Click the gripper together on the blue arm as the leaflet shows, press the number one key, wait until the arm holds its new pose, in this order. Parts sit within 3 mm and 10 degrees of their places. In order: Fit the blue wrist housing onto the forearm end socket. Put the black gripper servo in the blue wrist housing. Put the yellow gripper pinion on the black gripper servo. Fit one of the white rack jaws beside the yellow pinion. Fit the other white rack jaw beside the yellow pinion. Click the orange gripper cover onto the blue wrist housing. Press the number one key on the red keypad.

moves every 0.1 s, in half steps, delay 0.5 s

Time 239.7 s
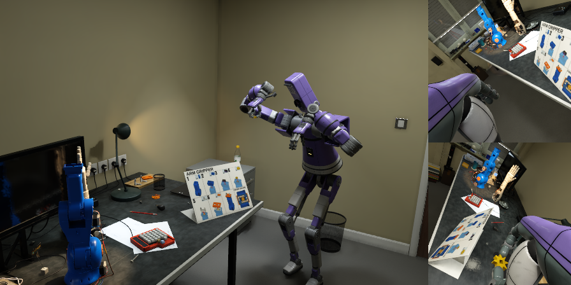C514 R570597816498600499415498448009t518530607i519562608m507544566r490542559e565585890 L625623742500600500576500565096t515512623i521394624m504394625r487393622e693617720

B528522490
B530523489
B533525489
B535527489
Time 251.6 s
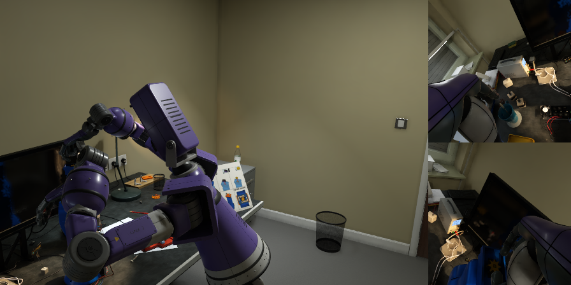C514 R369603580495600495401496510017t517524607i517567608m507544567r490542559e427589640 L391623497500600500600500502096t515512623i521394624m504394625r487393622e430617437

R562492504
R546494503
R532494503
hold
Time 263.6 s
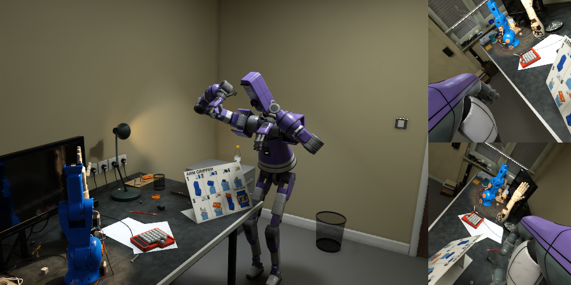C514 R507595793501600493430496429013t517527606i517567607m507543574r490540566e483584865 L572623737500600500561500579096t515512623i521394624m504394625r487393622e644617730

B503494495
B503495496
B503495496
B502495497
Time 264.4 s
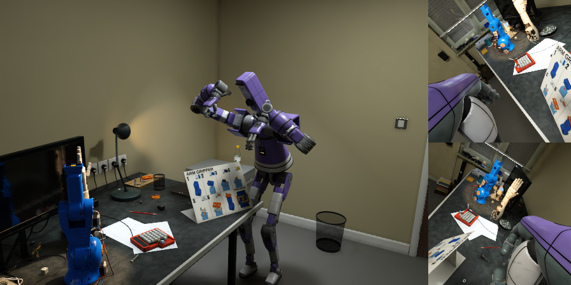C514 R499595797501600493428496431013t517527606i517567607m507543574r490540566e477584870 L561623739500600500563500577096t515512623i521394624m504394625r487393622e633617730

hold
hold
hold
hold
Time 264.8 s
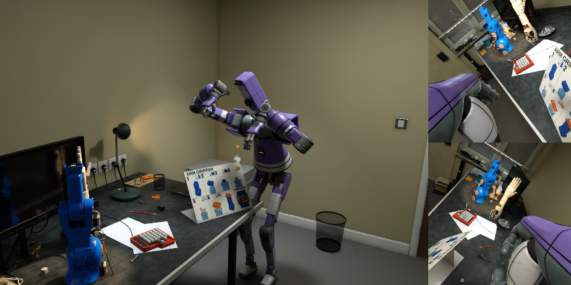C514 R497595799501600493427496432013t517527606i517567607m507543574r490540566e475584872 L559623740500600500564500577096t515512623i521394624m504394625r487393622e630617730

hold
hold
hold
hold
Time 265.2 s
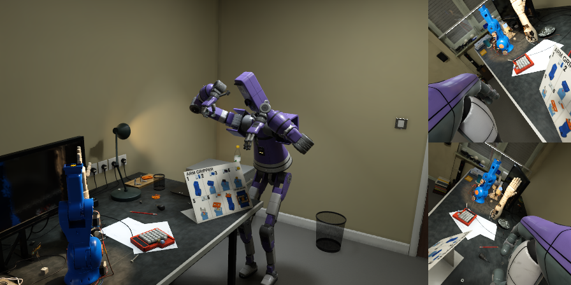C514 R497595798501600493427496432013t517527606i517567607m507543574r490540566e475584872 L559623740500600500564500577096t515512623i521394624m504394625r487393622e630617730

hold
hold
hold
hold
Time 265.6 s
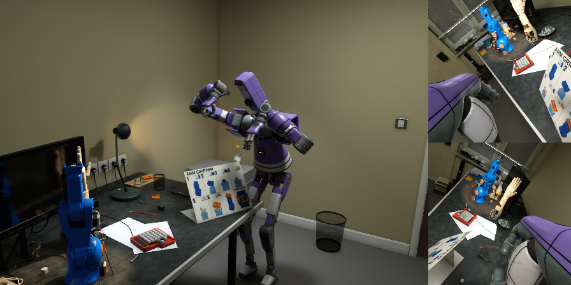C514 R497595798501600493427496432013t517527606i517567607m507543574r490540566e475584872 L559623740500600500564500577096t515512623i521394624m504394625r487393622e630617730

hold
hold
hold
hold
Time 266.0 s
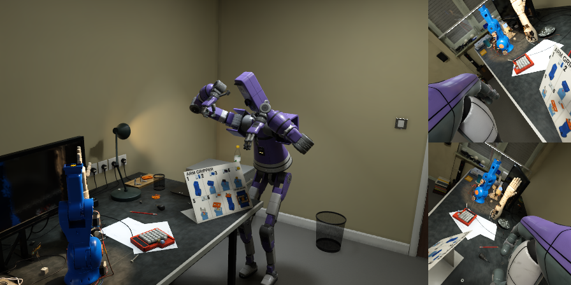C514 R497595798501600493427496432013t517527606i517567607m507543574r490540566e475584872 L559623740500600500564500577096t515512623i521394624m504394625r487393622e630617730

hold
hold
hold
hold
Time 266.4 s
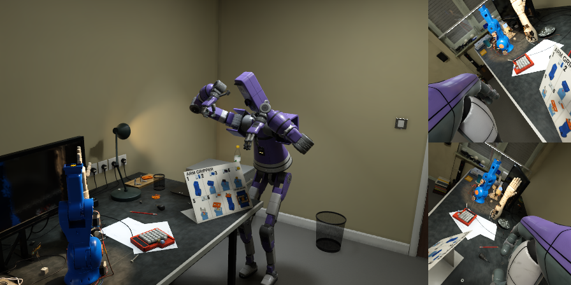C514 R497595798501600493427496432013t517527606i517567607m507543574r490540566e475584872 L559623740500600500564500577096t515512623i521394624m504394625r487393622e630617730

B499498499
B498493496
B496487491
B494482487
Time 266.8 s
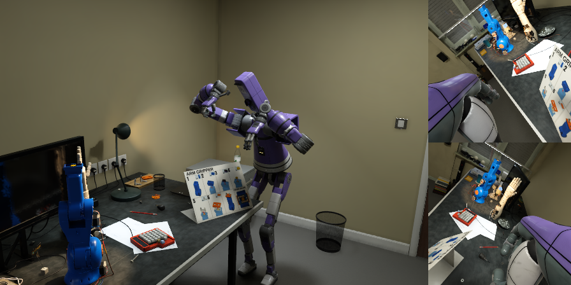C514 R497595798501600493427496432013t517527606i517567607m507543574r490540566e475584872 L559623740500600500564500577096t515512623i521394624m504394625r487393622e630617730

B492477484
B491472481
B490468479
B489466477
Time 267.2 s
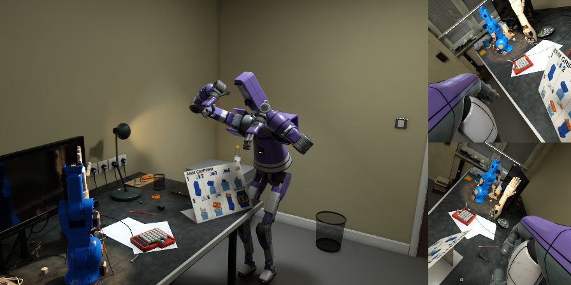C514 R496595800500600493427496432013t517527606i517567607m507543574r490540566e474584873 L558624741500600500564500576096t515512623i521394624m504394625r487393622e629617730

B487463475
B487463475
B487462474
B488463475
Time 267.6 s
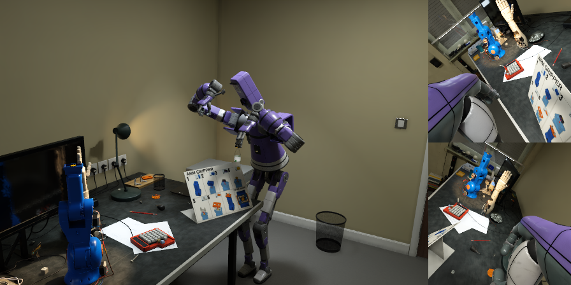C514 R488595814500600493423496436013t517527606i517567607m507543574r490540566e470584887 L547623752500600500568500573096t515512623i521394624m504394625r487393622e619617737

B488464476
B489467478
B490471480
B492476483
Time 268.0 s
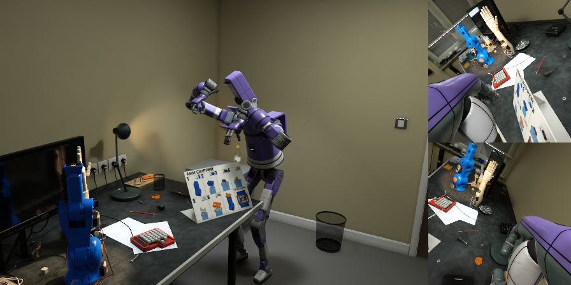C514 R477595836500600493419496441013t517527606i517567607m507543574r490540566e465584908 L532623770500600500573500568096t515512623i521394624m504394625r487393622e603617749

B494481487
B495486490
B497491494
B500496498
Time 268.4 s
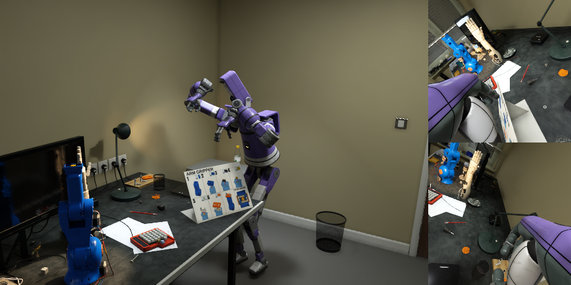C514 R468595857499600493415496447013t517527606i517567607m507543574r490540566e462584931 L518623788500600500578500563096t515512623i521394624m504394625r487393622e588617762

B509495500
B522490499
B536482498
B547476498
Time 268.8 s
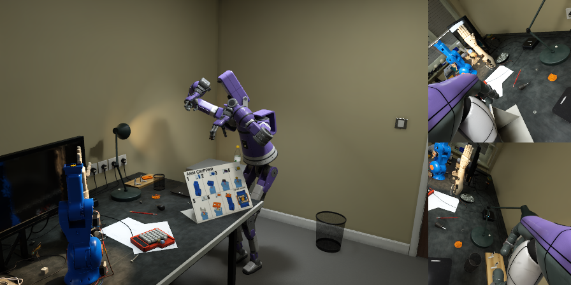C514 R465595868499600493413496450013t517527606i517567607m507543574r490540566e460584944 L512623797500600500580500560096t515512623i521394624m504394625r487393622e579617770

B553473498
B555472497
B554473497
B548476498
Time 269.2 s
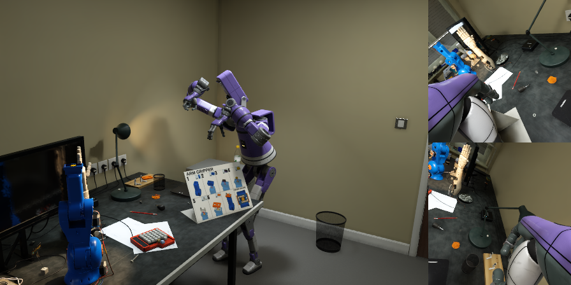C514 R460594868498600493413495450013t517527606i517567607m507543574r490540566e456584944 L507623796499600500580501560096t515512623i521394624m504394625r487393622e574617770

B539480498
B527486499
B512494499
hold
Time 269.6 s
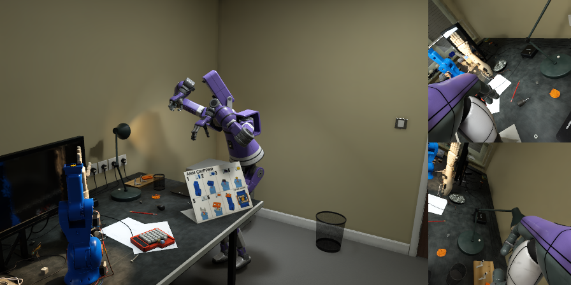C514 R434595864499600493413496451013t517527606i517567607m507543574r490540566e434584941 L481623792500600500580500559096t515512623i521394624m504394625r487393622e551617766

hold
hold
hold
hold
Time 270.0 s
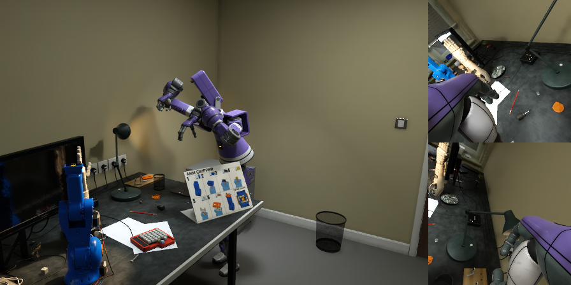C514 R417595862499600493413496451013t517527606i517567607m507543574r490540566e415584939 L463624790501600500581500559096t515512623i521394624m504394625r487393622e531617763

hold
hold
Rt500500501i500501502
Rt501496507i499507509
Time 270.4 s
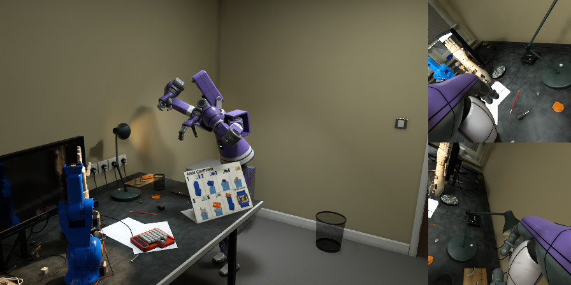C514 R419595862499600493413496451013t517527606i517567607m507543574r490540566e415584939 L465623790500600500581500559096t515512623i521394624m504394625r487393622e531617763

Rt501483516i497520517
Rt500473517i498532514
Rt499468510i499528507
Rt498476502i501515501
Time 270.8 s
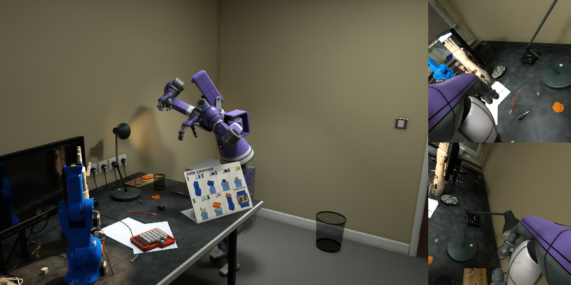C514 R418595862499600493413496451013t517527606i517567607m507543574r490540566e415584939 L464623790500600500581500559096t515512623i521394624m504394625r487393622e531617763

Rt498487499i501507499
Rt498494499
hold
R498504500t500503501i500497501
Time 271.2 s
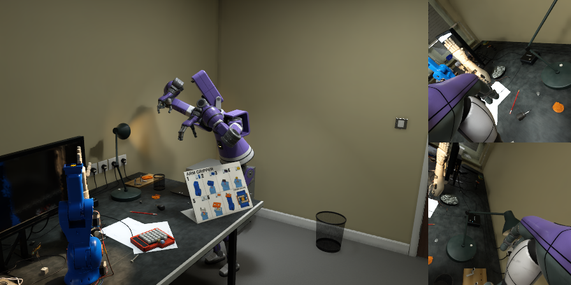C514 R418595862499600493413496451047t518507624i514593625m507543574r490540566e415584938 L464623790500600500581500559096t515512623i521394624m504394625r487393622e530617763

R492518497500506500500t500509501i500491501e501502508
R483538493502512500500t500515501i500488501e503500509
R472558489502516500500t500513500i500488500e497510506
R464578487502518500500t500511500i500488500e490526500
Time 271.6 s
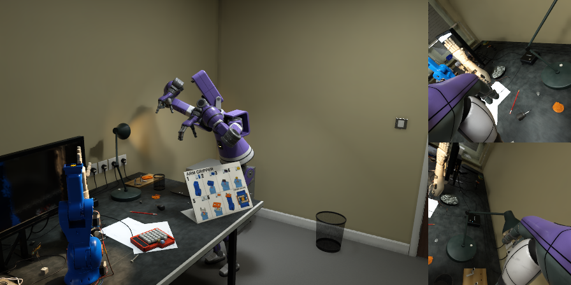C514 R418595862499600493413496451071t515488623i515605624m507543574r490540566e415584938 L464623790500600500581500559096t515512623i521394624m504394625r487393622e530617763

R454598484500520498500t500512500i500487500e484542499
R447614480502520498500t500515500i500487500e481550493
R443620480502520500500t500512500i500488500e484546489
R445622480502520500500t500510500i500488500
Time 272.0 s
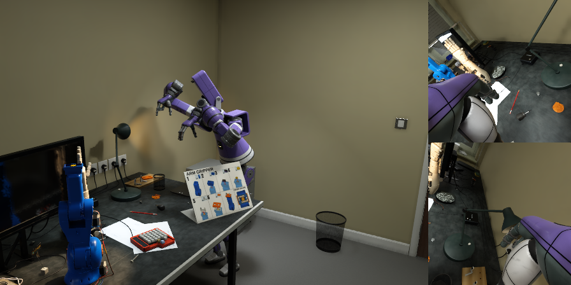C514 R416600861498600494410496456055t515499625i516594625m507543574r490540566e415584939 L464624790500600500581500559096t515512623i521394624m504394625r487393622e530617763

R445620480500520500500t500509500i500488500
R443622480500520500500t500508500i500495500
R441624477500520500500t500504500i500498500
R441624477502520500500t500503499i500495499m500500499r500500499
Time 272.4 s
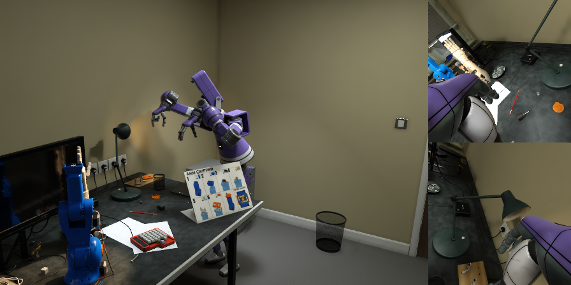C514 R406621857499600496405498469032t515514624i516579625m507543574r490540566e412591939 L464623790500600500581500559096t515512623i521394624m504394625r487393622e530617763

R443622478502520500500t500501500i500498500m499500500r500500501
R443624480500520502500t500501500r500500501
R443624480500520502500t500505499i500496499m500500499r500500498e496554457
R441624479500520500500t500499500i499500500m500500501r500500499e499552449
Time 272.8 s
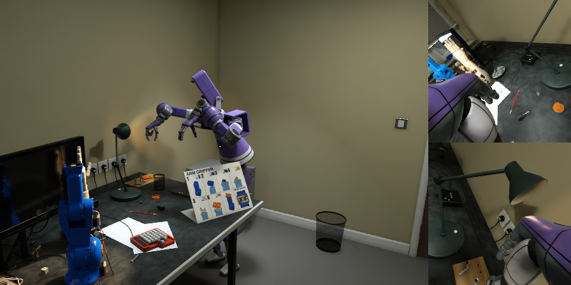C514 R394646853499600497401498483016t515525624i516567626m507543574r490540566e409602935 L464623790500600500581500559096t515512623i521394624m504394625r487393622e530617763

R445614478500520500500t500504499i500496499m500500499e502550443
R449606481500520500500t500500501i500502501m500500501r500500501e506552444
R456594484500520500500t500502500i500498500e508550445
R464576485500518500500t500504499i500496499m500500498r500501498e511540449
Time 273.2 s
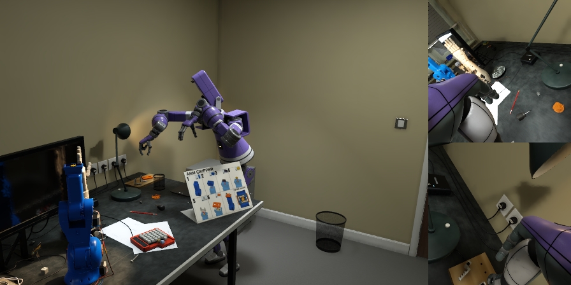C514 R382671849499600499400499497013t515526624i516565625m506543574r490540567e407614927 L464623790500600500581500559096t515512623i521394624m504394625r487393622e530617763

R473556489500516502500t500499500i500501500m500500501r500500501
R481538493500514502500r500500501
R489518494i499504501
hold
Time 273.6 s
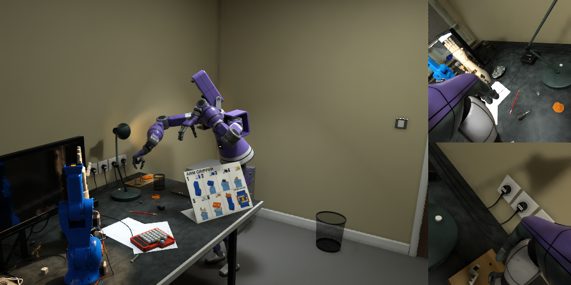C514 R371695845500600500401500511010t515529624i516564625m506543573r490540565e407624916 L464624790500600500581500559096t515512623i521394624m504394625r487393622e530617763

hold
hold
R500516502
R500534502
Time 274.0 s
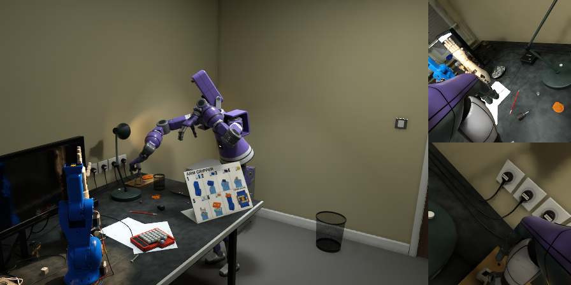C514 R366706843500600500402500522010t515529624i516564625m506543574r490540566e409631907 L464624790500600500581500559096t515512623i521394624m504394625r487393622e531617763

R502546500
R500544500
R500534500
R500522500
R500510500
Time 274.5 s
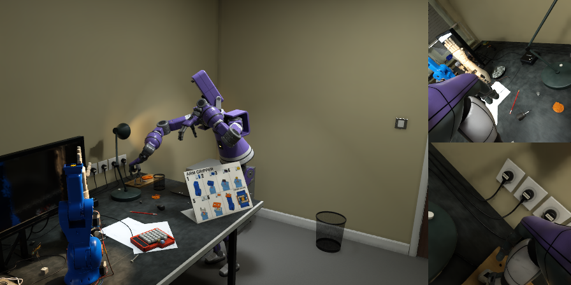C514 R366708843500600500403500522011t515528624i515565626m506543575r490540566e410632906 L464623790500600500581500559096t515512623i521394624m504394625r487393622e531617763

hold
hold
Rt500502500i501496500
Rt500505500i501494500
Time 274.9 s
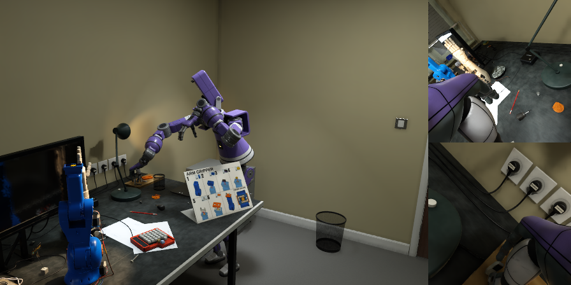C514 R366716843500600500402500522011t515528624i515565626m506543575r490540566e412637904 L464623790500600500581500559096t515512623i521394624m504394625r487393622e531617763

hold
Ri500494500
Rt499504500i500494500
Rt500503500i501494500
Rt500504500i501494499
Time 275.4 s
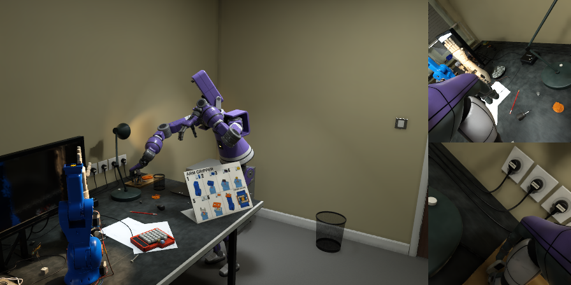C514 R366717843500600500402500522010t515529624i515563626m506543575r490540566e412638904 L464623790500600500581500559096t515512623i521394624m504394625r487393622e531617763

Rt501502499i501496498m500500499
Rt500503499i500496498m500500497r500500498
Rr500500497
Rm500500497
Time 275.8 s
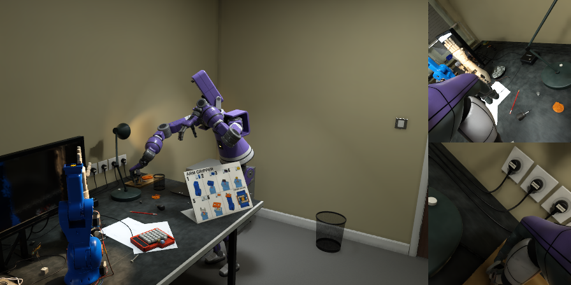C514 R366717843500600500402500522001t515534624i516556626m506543575r490540566e412638904 L464623790500600500581500559096t515512623i521394624m504394625r487393622e531617763

Rm500500497r500500497
hold
R500498500
R500492500
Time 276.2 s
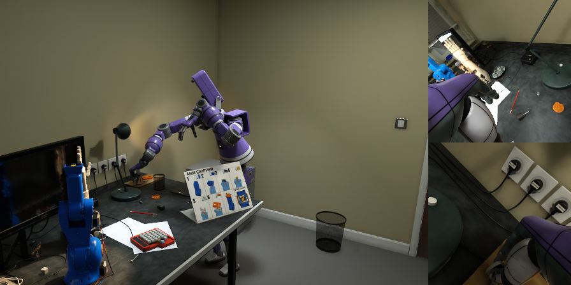C514 R366717843500600500402500522000t515534624i516555625m506543573r490540565e412638904 L464623790500600500581500559096t515512623i521394624m504394625r487393622e531617763

R500484500
R500466500500502498500
R502450502502500498500e488468512
R508428503500488500500e481454527
R515410507500478500500
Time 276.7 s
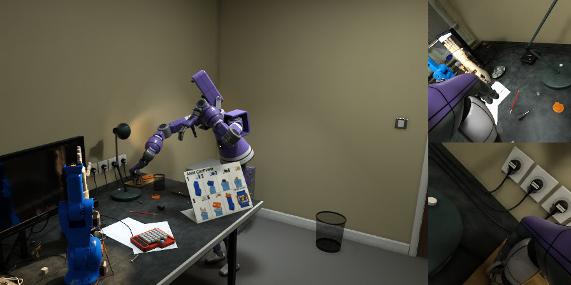C514 R366717843500600500402500522000t515534624i516555625m506543569r490540562e412638904 L464623790500600500581500559096t515512623i521394624m504394625r487393622e531617763

R526392513500472500500
R538384515500472498500
R545376518500472498500t501504499i500497500r500501500e493436564
R547374519500470498500e497434560
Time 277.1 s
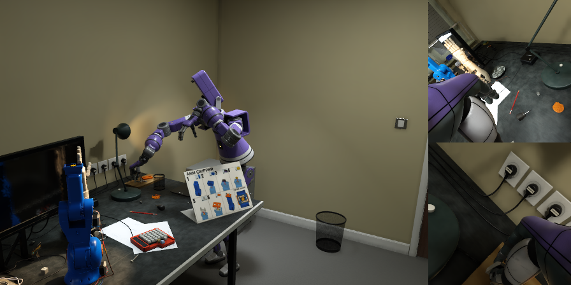C514 R366710843500600500403500522000t515534624i516555625m506543569r490540562e410634906 L464623790500600500581500559096t515512623i521394624m504394625r487393622e531617763

R547376521502470498500e502440557
R547378521502470498500e507446554
R547378519500472498500e508450544
R548376517500472498500e511448543
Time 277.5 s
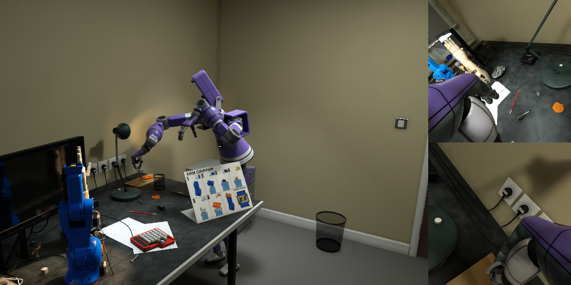C514 R371689845500600500400500505000t515534624i516555625m506543569r490540562e407623917 L464623790500600500581500559096t515512623i521394624m504394625r487393622e530617763

R547378519500470498500
R547374519500470500500
R547378519502472498500
R547376519502472498500e514454523
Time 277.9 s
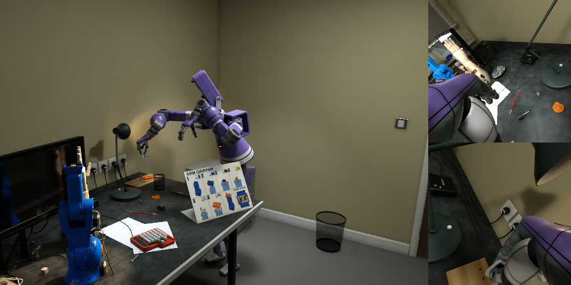C514 R381664849500600500401500484000t515534624i516555626m506543569r490541562e407611929 L464623790500600500581500559096t515512623i521394624m504394625r487393622e531617763

R547378519500470498500e517450517
R547374519500470498500
R545380518500470498500
R544386516500470498500
